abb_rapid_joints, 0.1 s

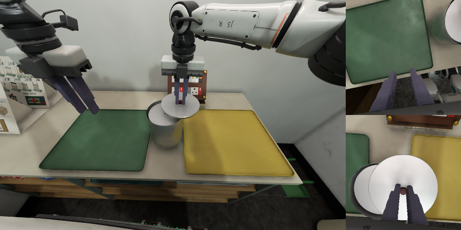R joints 110 2 -102 62 -67 90 -122, 519 13 209, 0 0 -100, 0 -100 0, 14. L joints 129 62 -105 113 114 -101 51, 380 290 268, 0 0 -100, 0 -100 0, 32. Torso joints 356. Base. Head 6 46. Camera 150 8 506, 69 7 -72, 10 -100 0
T_ROB_R: MoveAbsJ [109.9,1.6,-102.3,61.8,-67.3,89.7,-122.1], vmax, fine, tool0;
T_ROB_R: g_MoveTo 14.4;
T_ROB_L: MoveAbsJ [129.3,61.7,-105.2,112.6,114.3,-101.2,51.1], vmax, fine, tool0;
T_ROB_L: g_MoveTo 31.6;
Set_torso [356.2];
Set_base [0.0,0.0,0.0];
Set_head [5.6,46.0];

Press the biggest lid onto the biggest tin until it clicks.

T_ROB_R: MoveAbsJ [109.6,-3.8,-101.1,60.4,-67.0,89.2,-118.0], vmax, fine, tool0;
T_ROB_R: g_MoveTo 0.4;
Set_base [0.0,-0.1,0.0];
Set_head [5.7,46.0];
